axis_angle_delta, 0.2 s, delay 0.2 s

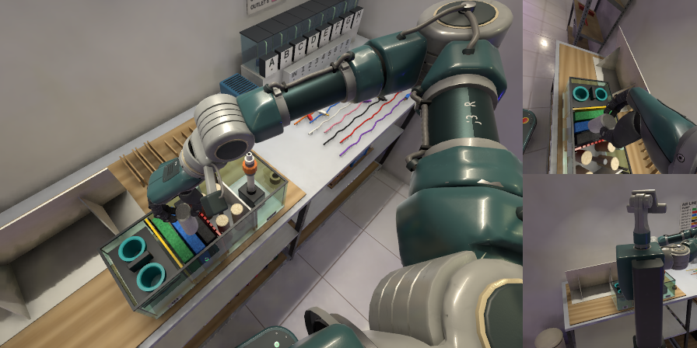R 390 -11 263, -1 -1 -100, 36 93 -1, 24, tips 15 27 124, 24 65 125, 6 67 125, -10 43 56, -22 42 51. Base. Head -28 54. Camera 118 -38 711, 51 -27 -81, -47 -88 0

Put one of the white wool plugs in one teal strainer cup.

position: 2.8 9.6 -0.7; rotation: 0.08 -0.01 1.00 4.8; gripper: 0.9; thumb: 0.1 1.1 -0.3; index: -0.1 -0.5 -0.1; middle: 0.0 -0.5 -0.2; ring: 0.0 0.0 0.0; little: 0.1 -0.1 0.0
base: 0.0 0.0 0.0
